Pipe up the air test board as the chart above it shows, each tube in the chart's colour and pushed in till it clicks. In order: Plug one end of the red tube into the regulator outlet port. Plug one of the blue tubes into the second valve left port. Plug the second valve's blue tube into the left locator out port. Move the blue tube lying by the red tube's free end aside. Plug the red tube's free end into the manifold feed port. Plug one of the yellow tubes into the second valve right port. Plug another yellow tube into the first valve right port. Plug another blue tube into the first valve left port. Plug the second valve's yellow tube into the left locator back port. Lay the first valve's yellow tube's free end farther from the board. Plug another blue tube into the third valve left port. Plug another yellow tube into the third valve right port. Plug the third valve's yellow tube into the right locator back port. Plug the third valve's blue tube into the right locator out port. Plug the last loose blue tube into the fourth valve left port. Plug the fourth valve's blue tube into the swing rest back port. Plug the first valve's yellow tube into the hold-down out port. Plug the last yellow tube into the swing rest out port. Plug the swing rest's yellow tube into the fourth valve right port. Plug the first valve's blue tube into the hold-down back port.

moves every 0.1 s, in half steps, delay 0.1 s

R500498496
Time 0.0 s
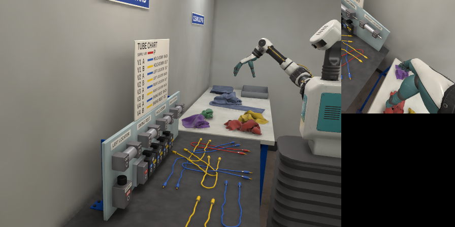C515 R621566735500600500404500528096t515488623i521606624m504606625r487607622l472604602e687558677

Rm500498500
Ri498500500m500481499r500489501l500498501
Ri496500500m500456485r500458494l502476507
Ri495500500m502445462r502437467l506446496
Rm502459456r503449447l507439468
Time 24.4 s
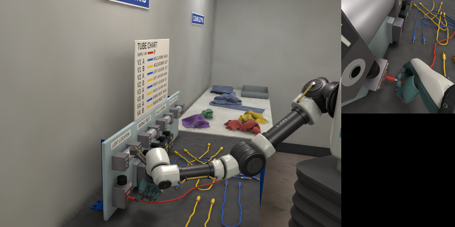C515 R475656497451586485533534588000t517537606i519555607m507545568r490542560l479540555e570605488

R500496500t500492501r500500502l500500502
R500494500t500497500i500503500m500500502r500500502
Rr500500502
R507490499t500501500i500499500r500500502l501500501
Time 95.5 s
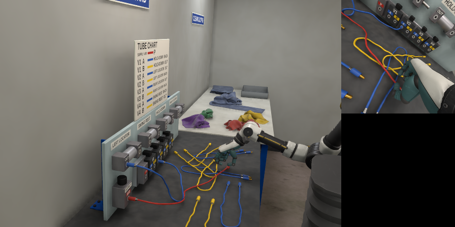C515 R571659588499600494403500524012t517528606i517566608m506544574r490540566l478539559e659623540

hold
R501494503496516498500i500499500
R499492508495532498500t500503499i500497499m500500499r500500499
R499490513493548497500t500501500i500499500m500500501r499500500
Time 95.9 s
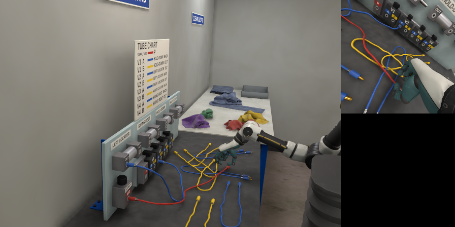C515 R571659589499600492406502534011t517529606i517565608m506544574r490540566l478539559e658623540

R500490515491560496500t500503499i500497499m500500499r500500499
R501488518491566496500t500499500i500500501m500500501r500500501
R501490518493566497500
R502490516494566499500t500499501i500501500
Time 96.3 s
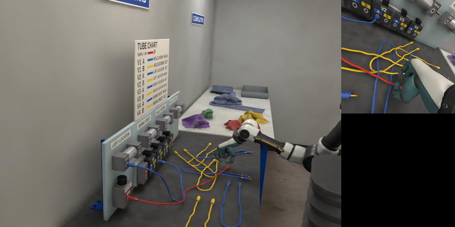C515 R571657593496599486429507570009t517530606i518564608m506544574r490540566l478539559e653624536

R502490514496566500500
R505490513496568500500
R506492511496568500500
R507492510497568503500
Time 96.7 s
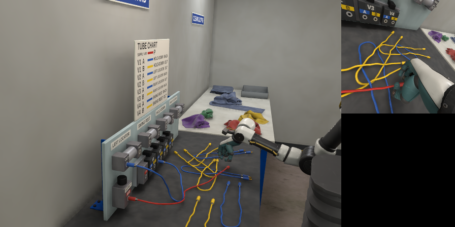C515 R572656596489598486468510594010t517530607i518565608m506544574r490540566l478539559e648624532

R505490509499566502500
R506492507501568503500
R506490505503568503500
R508492501503568503500
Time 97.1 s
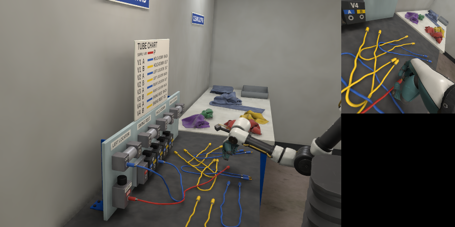C515 R572655598481598492513510599010t517530607i518565608m506544574r490540566l478539559e641623529

R508490501505566504500
R508492501506566505500
R509494500508566506500
R510494498509566504500
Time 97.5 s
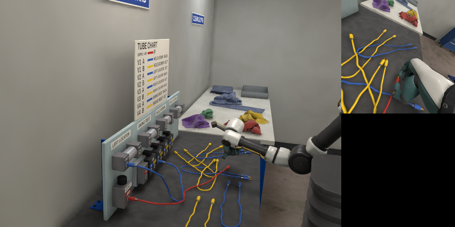C515 R574654599477597506555508583010t517530607i518565608m506544574r490540566l478539559e634620527

R511494494511566505500
R509492489514566504500
R507494484516566503500
R506494476519564502500
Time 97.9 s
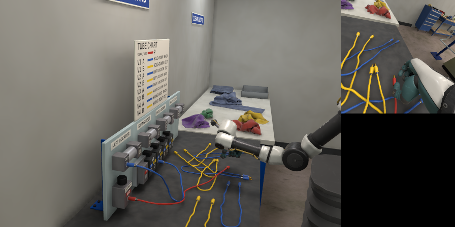C515 R576653599481595524586504550010t517530607i518565608m506544574r490540566l478539559e626616526

R506500472521562503500
R503512473519550502500
R502524477515536500500
R502524486510520498500
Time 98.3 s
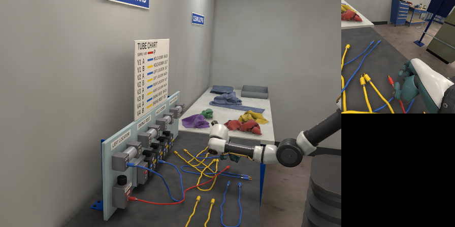C515 R577656595492591541598501518010t517530607i518565608m506544574r490540566l478539559e620612524

R502518490
R500508496502502501500
hold
hold
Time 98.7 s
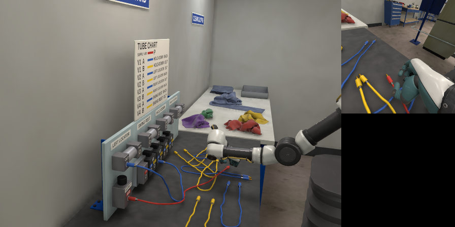C515 R577659594494590543599500514010t517530607i518565608m506544574r490540566l478539559e619611524

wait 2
R498510504
R496526509
R495538511
R493540510
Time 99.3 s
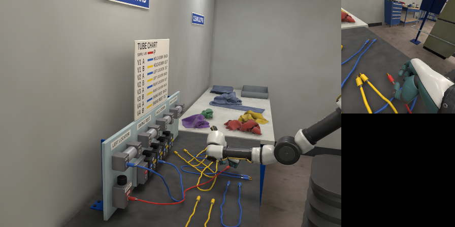C515 R576664596494590543599500514010t517530607i518565608m506544574r490540566l478539559e617609526

R496532505
R498522499
hold
R502500496
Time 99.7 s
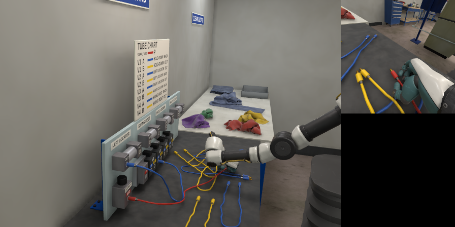C515 R575669597494590543599500514010t517530607i518565608m506544574r490540566l478539559e615606527

hold
hold
hold
Rt500505500i500495500
hold
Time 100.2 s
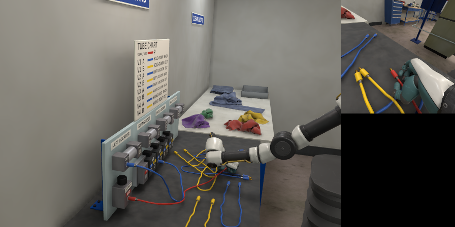C515 R575669597494590543599500514006t517532607i518562608m506544574r490540566l478539559e615606527

hold
hold
Ri500501500
Rt500502500
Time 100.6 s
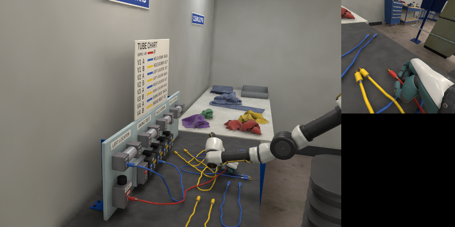C515 R575669597494590543599500514003t517534607i518561608m506544574r490540566l478539559e615606527

Rt500503500
Rt500503500
hold
Rt500502500
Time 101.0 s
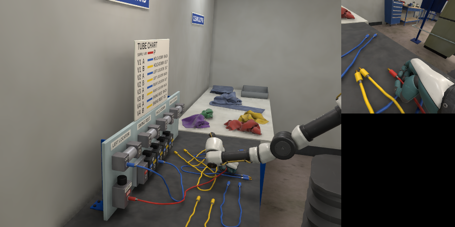C515 R575669597494590543599500514001t518537607i518562608m506544574r490540566l478539559e615606527

hold
hold
Rt500502499
hold
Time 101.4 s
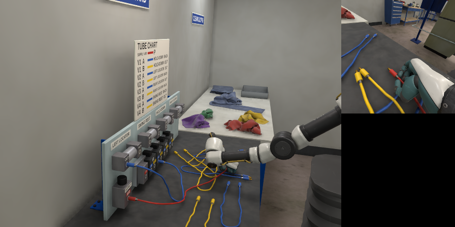C515 R575669597494590543599500514000t518538607i518562608m506544574r490540566l478539559e615606527

Rt500497499
Rt501503497i501494497m500500499r500500499l500500499
Rt502512492i503486492m500500497r500500497l501500498
Rt503521486i504480487l501500497
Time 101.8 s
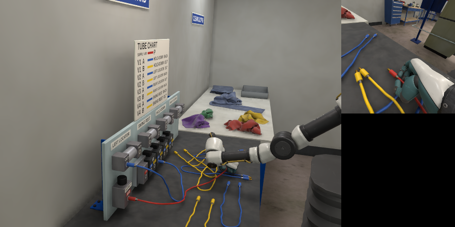C515 R575669597494590543599500514000t518539604i520558606m506544573r490540565l479539558e615606527

R501494498t502517490i503484491m500500497r500500497
R501488498t501512494i501489494m500500497r500500497l501501497
R501478498t501508497i501493497m500500497r500500497
R502464496t501509496r500500497l500500498
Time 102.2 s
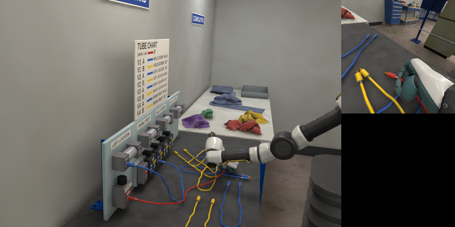C515 R575667597494590543599500514000t517539605i519557606m506545571r490540561l479540555e615607527

R502454496m500500497r500500497l500500498
R502460496t502510495i502491496m500500497l500500498
R501472498t502510495m500500497r500501497l500501498
Rt502510495i501491495m500500497
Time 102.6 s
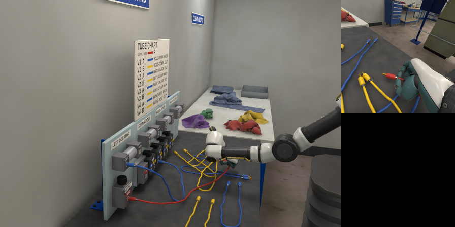C515 R575661596493590543599500514000t518540605i521556607m506545568r490540558l479540553e617609526

Rt501511494i500490494m500500497l500501499
Rm500500497r500501499l500501499
Rt501512493
Ri500489494m500500498r500501499
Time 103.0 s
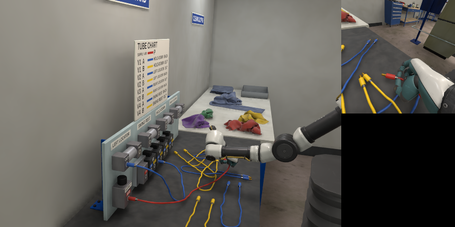C515 R575660597494590543599500514000t518540605i521556607m506545564r490541557l478541551e617608526

Rt502513493r499501499
Ri500488493
R502496496t501514492r499501499
Ri501487492
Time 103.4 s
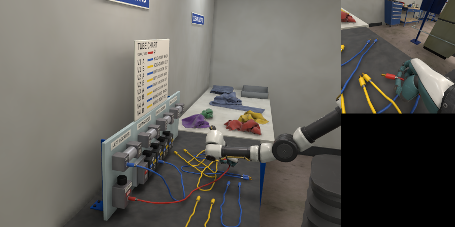C515 R575660597494590543599500514000t517540605i519556607m506545563r490542556l478542551e617608526

Rt502513493i502488494
Rt502510494i502490495r500501500
hold
Rt501511494
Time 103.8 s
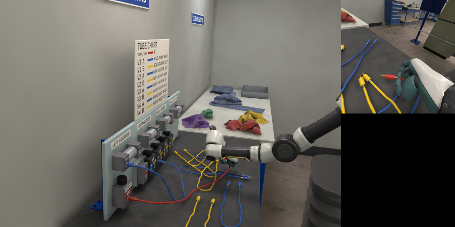C515 R575660596494590543599500514000t517540605i519556607m506545563r490543556l478542551e617609526

hold
hold
R494484508499488502500
R485472518498474505500
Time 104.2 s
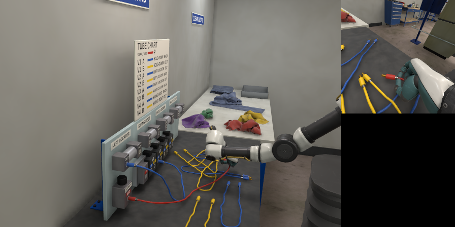C515 R574659598491590542598501519000t517540605i519556607m506545563r490543556l478542551e617609526

R476462520498460510500
R468456512498452510500t502512493i502489494
R463452503500448511500t503515491i503487492
R461450498497448512500t503517489i503484490
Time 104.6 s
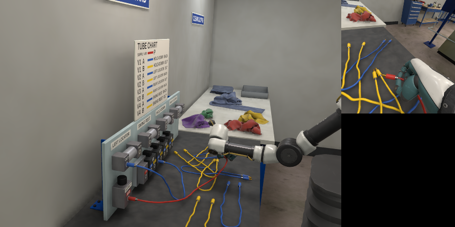C515 R567651600472590534587508549000t517540605i519556607m506545563r490543556l478542551e622614524

R462452492495446511500t504519487i504482488
R462452487495448511500t503515490i503486491m500500499r500500499l500501499
R463454479496448509500t502512493i502489494
R463454475494446508500t502511494i502490495
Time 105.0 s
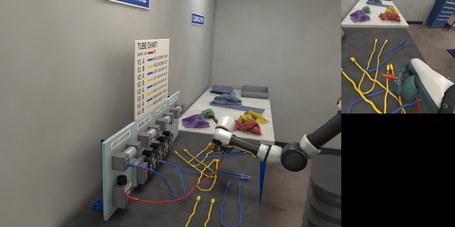C515 R558642596456588518563516576000t517540605i519556607m506545562r490543555l478542550e626617522

R464454473492446507500
R465454471492446507500l500499501
R468456470492448507500m500500501
R470460469491448505500
